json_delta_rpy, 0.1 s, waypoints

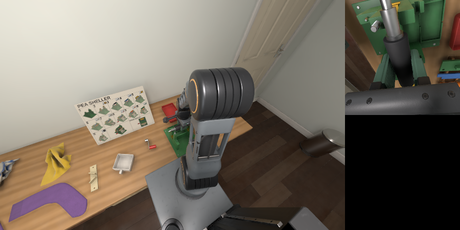R 330 -105 164, 0 0 -100, 100 -3 0, 29. Base. Camera 8 131 756, 56 -29 -78, -46 -89 0

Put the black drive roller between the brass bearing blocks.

{"arm": {"position": {"x": -0.2, "y": 0.1, "z": -1.0}, "grip": 0.01}, "base": {"forward": 0.2, "left": 0.0, "turn_left": 0.0}}
